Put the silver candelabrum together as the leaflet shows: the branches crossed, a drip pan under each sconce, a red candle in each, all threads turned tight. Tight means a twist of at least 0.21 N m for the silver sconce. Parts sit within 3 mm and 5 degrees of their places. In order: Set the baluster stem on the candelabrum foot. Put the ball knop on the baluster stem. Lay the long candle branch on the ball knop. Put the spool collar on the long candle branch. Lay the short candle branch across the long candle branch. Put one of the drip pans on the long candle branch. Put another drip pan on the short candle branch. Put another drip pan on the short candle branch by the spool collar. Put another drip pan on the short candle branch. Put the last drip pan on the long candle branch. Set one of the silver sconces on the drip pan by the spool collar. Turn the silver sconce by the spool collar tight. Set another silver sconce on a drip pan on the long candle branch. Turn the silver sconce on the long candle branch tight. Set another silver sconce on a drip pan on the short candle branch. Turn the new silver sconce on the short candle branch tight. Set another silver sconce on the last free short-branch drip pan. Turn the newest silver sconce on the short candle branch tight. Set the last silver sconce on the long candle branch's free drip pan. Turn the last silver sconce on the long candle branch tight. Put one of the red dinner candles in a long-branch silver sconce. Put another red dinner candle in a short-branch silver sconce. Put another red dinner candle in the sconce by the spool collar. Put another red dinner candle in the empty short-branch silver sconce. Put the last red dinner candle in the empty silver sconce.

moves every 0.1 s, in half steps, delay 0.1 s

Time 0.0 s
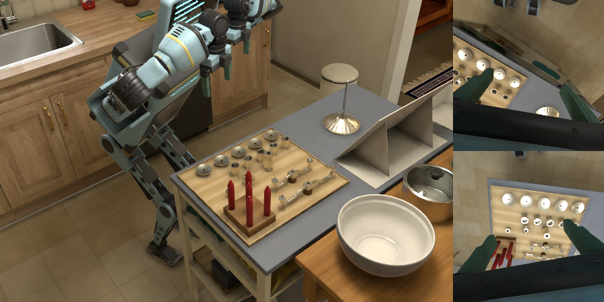C539 R485688563500600501554499584110e428663522 L502696627500600500554500584110e533669692

hold
R500496500e508506498 L500496500
R498486500e520512493 L498486500e507500490
R498472502e528508492 L498472500e511496483
R500460502e522490497 L500462500e507484486
R500452500e508470504 L500452500500500498500e503474488
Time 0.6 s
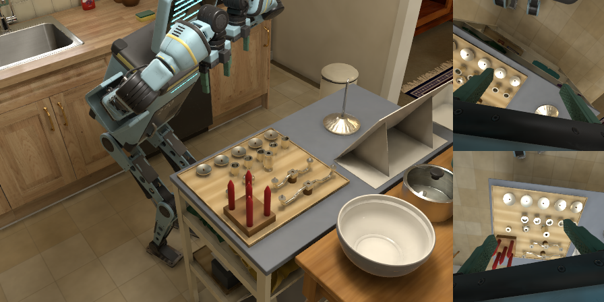C539 R485682564500600501554499584110e432663521 L501691627500600500554500584110e535667689

R498444500498500498500e498456508 L498446502e499468488
R498450500e494454508 L498450500e500468492
R500458502e494458506 L500456500e500468494
R500460500e496458504 L500460500e498468496
R500456500e494456504 L500458500e498464498
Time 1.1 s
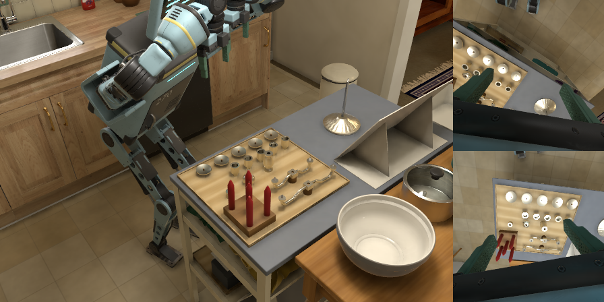C539 R485670564501600500554500584110e432654523 L501678627501600500554500584110e534660687

R500452500e494454506 L498454500e496462498
R500454502e494456506 L498454500e496462500
R498456502e494456506 L500456500e496462500
R500456500e492456504 L500456500e494460502
R500458500e492456506 L500458500e492460504
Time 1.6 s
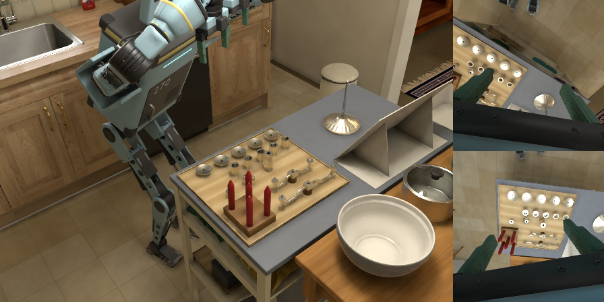C539 R484656564501600500554500584110e430639525 L501665627501600500554500584110e533648686

R500462500e494460506 L500462500e492462506
R502466498e494464504 L502466500e492464506
R504474498e492464502 L502474500e493466510
R504490498502500502500e494478500 L504488498e494480508
R504502498 L504500498500500502500
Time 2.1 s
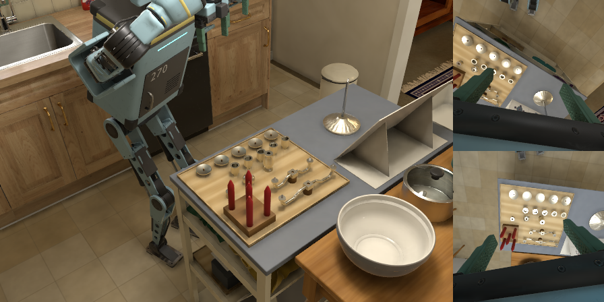C539 R485649564501600500554499584110e428630526 L501657627501600500554500584110e531638688

hold
hold
hold
hold
R500498500 B500500498
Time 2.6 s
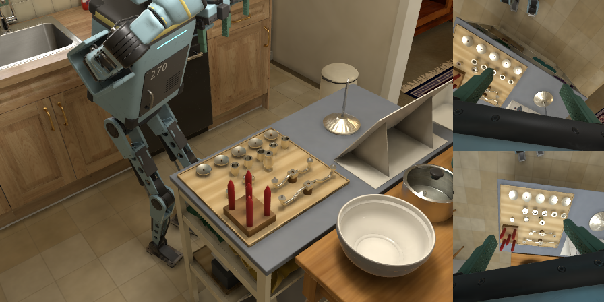C539 R485649564500600501554499584110e428630526 L501658627500600500554500584110e531639688

B501499490
B503499477
B505498464
B506497452
B507496442
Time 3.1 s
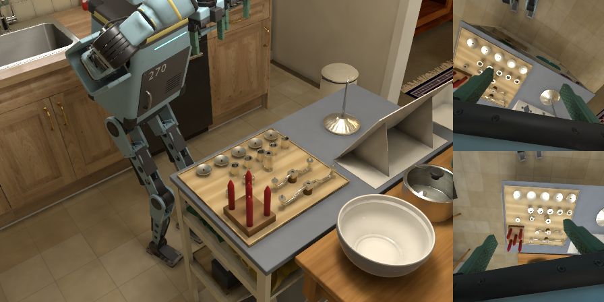C539 R478649555500600501562499578110e418630524 L501658617500600500562500578110e536639674

B508496433
B508496428
B509496425
B509495425
B509495426
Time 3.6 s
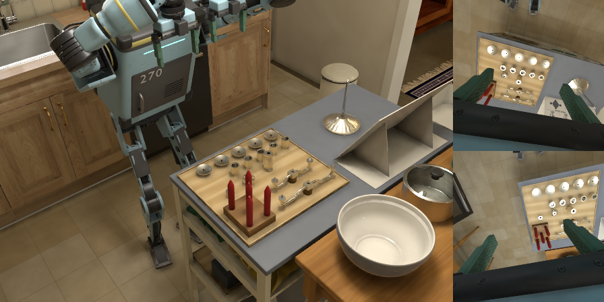C539 R454649536500600501581499559110e388630522 L492658589500600500581500559110e542639636

B508496431
B507497438
B506497448
B505497459
B504498471
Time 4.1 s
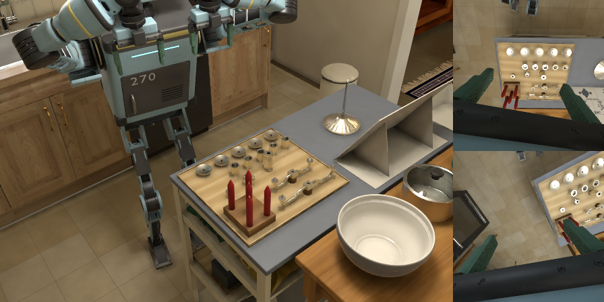C539 R432649526501600501592499540110e364630526 L481658570500600500592500540110e539639604

B502499484
hold
hold
hold
hold
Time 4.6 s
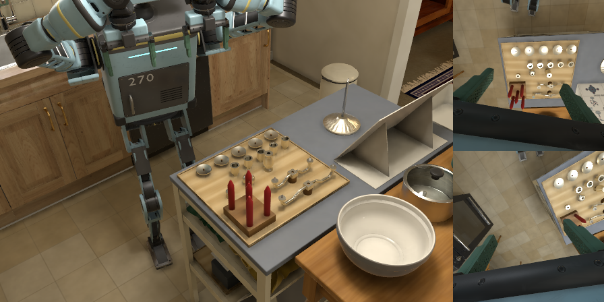C539 R429649525500600501593499538110e361630527 L479658568500600500593500538110e538639601

hold
hold
hold
R482516497e474500499 L508520500504516502460e509506512
R461534490e446502503 L520542499510534503460e519506517
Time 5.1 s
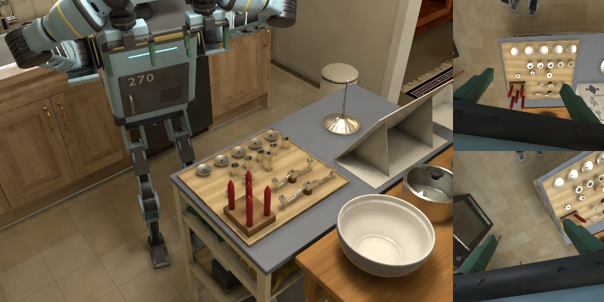C539 R428651525500600500593499538110e359630527 L479659567499600501594500533106e539639601

R443550485e424504506 L530562502516550503460e525514523
R431558484e414518503 L538572506520562503462e523514525
R423566482e414538497 L545572517522566501500e522508529
R421568480e416548499 L548562529522564499500e520498533
R423568482e420550503 L548550537518558497500e516494535
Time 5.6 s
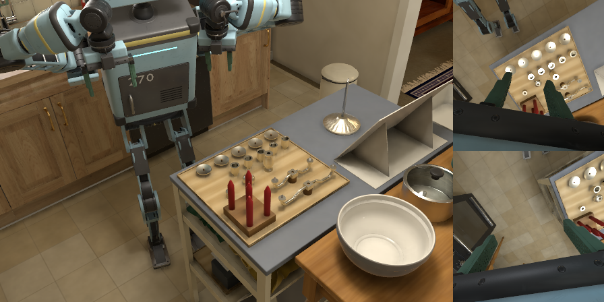C539 R409667520501600500593499538110e337637528 L490677571504598519598500480054e545642609

R423566482e422550508 L546542537516554495500e512490533
R423566482e423550514 L541546524516552493500e505490520
R421568482 L536556506516552491500e496490502
R423568480 L538566492513558487500e487486491
R423568480 L539576484515566485500e481480483
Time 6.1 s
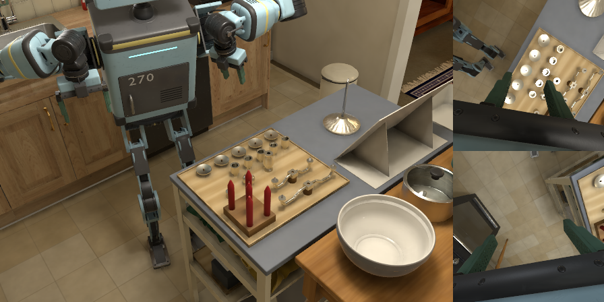C539 R388685516501600500593499538110e316651532 L501692575522594527576500435054e546640612

R427562482 L541580480515570481500e482492473
R433558486 L543580476513570479500e488512467
R447546489 L542582472509570479500e496528468
R463532490 L540582468507570480500e498534470
R482516495 L538582466503570478500e501536474
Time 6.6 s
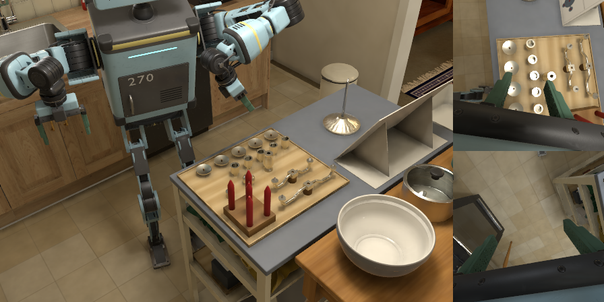C539 R372699512501600500593499538110e303661540 L512713568553584512521501402054e543643604

L536582466501570478500e503536478
R500498500e500498500 L534580464497570478500e511546489
L530580464493570478500e518552497
L526572464491566480500e516548503
L520564469491558482500e525558515
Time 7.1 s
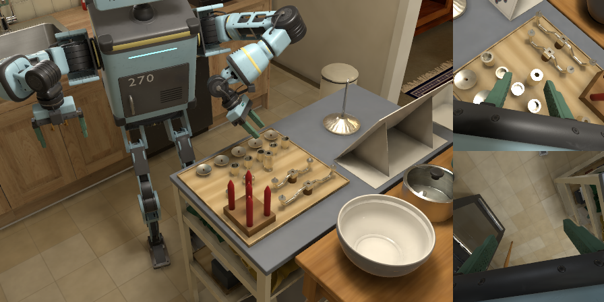C539 R372700512500600500593500538110e302662541 L521735559564571471459500409054e546655602

L517556475491548486500e534564528
L513544479492536492500e530556532
L507522488494520496500e517532523
L502506496496508498500
L500500498
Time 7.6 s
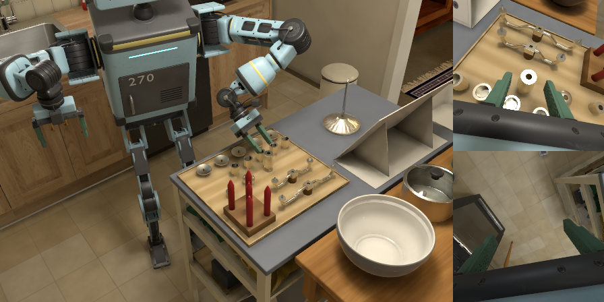C539 R372700512500600500593500538110e302661541 L524744554558565450435500424054e551666607

hold
L502502500
L506516496e504522504
L511534489e506544508
L517546487e509552512
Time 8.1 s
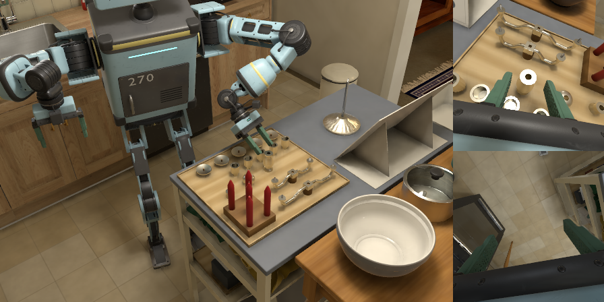C539 R371700512500600501593500538110e302662541 L525748553558565451435500424054e552670608

L517546485500500500500e507550512
L513542489e505548514
L510530491e505538514
L506516496e503522510
hold
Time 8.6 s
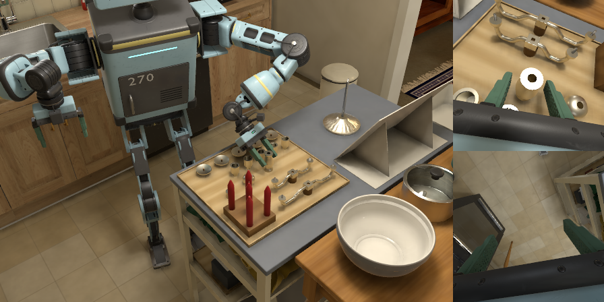C539 R372700512500600500593500538110e302661541 L528757550558565451436500424054e553680610

hold
L500500500500500500460
L500500500500500500460
L500500500500500500460
L500500500500500500461
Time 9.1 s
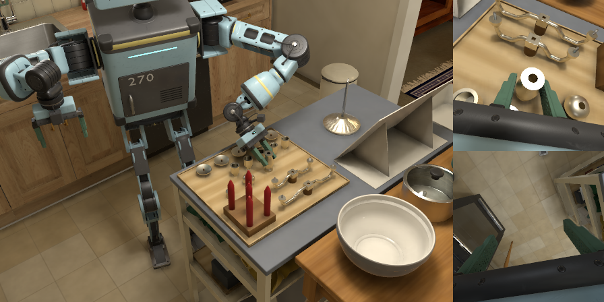C539 R372700512500600500593500538110e302661541 L529757550558565451435500424035e553681611

hold
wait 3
L504476502500498500500e509502520
L510450507e516494537
L529430518500496500500
L548420527500494500500
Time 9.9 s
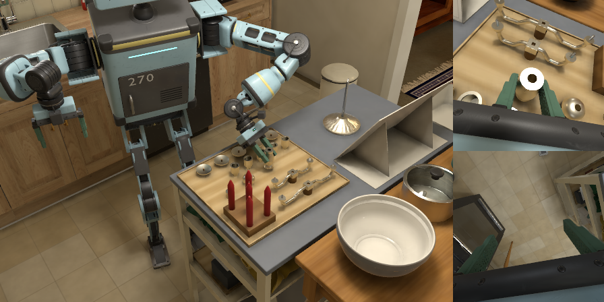C539 R372700512500600500593500538110e302661541 L530750552559565451436500423035e556679618

L562422537500492500500
L570430540500494500500
L577438544500494500500
L579442548500494500500
L579444550500492498500
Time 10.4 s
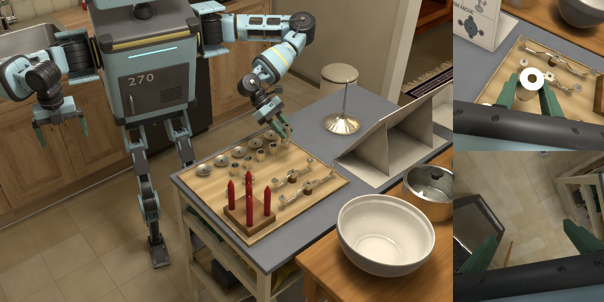C539 R372700512500600500593500538110e302661541 L548731562561565455441500419035e562672647

L579444550500492498500
L575444554500494500500
L570444560500494500500
L558444569500494498500
L549444577500494498500e463534592
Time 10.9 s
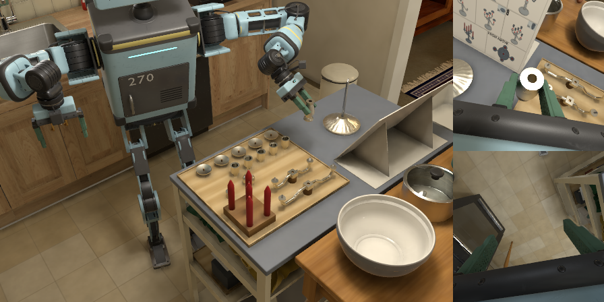C539 R372700512500600500593500538110e302661541 L568716577564565459446500416035e557676675

L543444582500492500500e459542586
L541444584500492500500e456544575
L539444584502494500500e456540569
L539450584502494500500e457538555
L539458584500492500500
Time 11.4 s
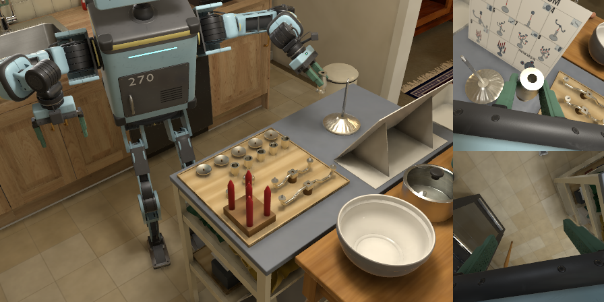C539 R372700512500600500593500538110e302662541 L580701599566565463450501413035e545687695

L537468578500494498500
L528492561500496498500
L516512537500496500500
L509514518
hold
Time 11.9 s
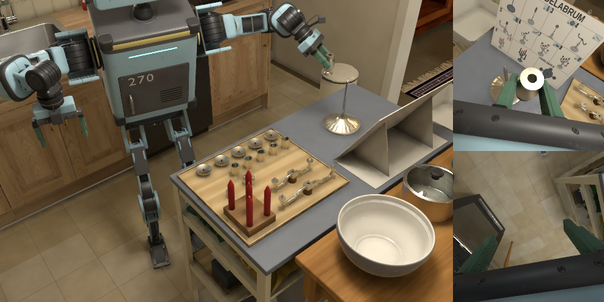C539 R372700512500600500593500538110e302662541 L587697615568565466454501411035e536692704

hold
hold
L518502503e500508498
L541504508e500508498
L557508511e502502496
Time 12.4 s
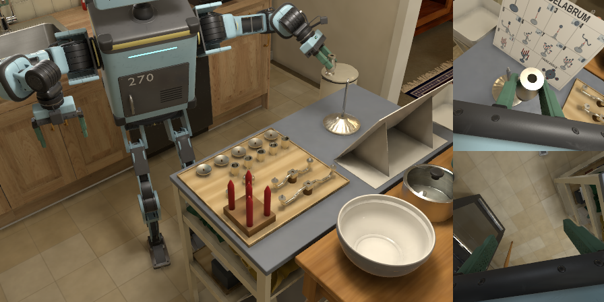C539 R372700512500600500593500538110e302661541 L591698616568565466455501411035e536693704

L563512512e502496500
L561512513e504498496
L555516513e502500498
L539520508500500498500
L522520505
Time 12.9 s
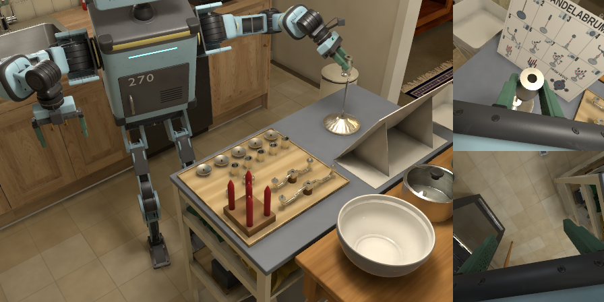C539 R372700512500600500593500538110e302662541 L606702619568565466454501411035e537693703

L510514503
hold
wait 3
L498500500502500500500
L498504500
L500508500
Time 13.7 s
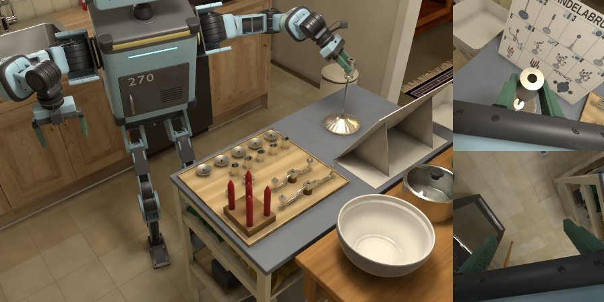C539 R372700512500600500593500538110e302662541 L607704619568565466455502411035e537693703

L500512500
L500512500
L498510500
L498510500
L500510500e496508502
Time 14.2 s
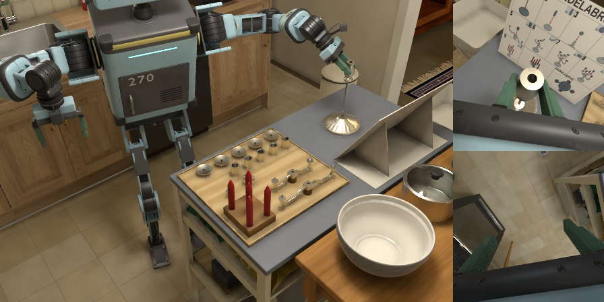C539 R372700512500600500593500538110e302662541 L607707619568565466454502411035e536693704

L500512500e498510498
L500512500
L500512500
L500508500
hold
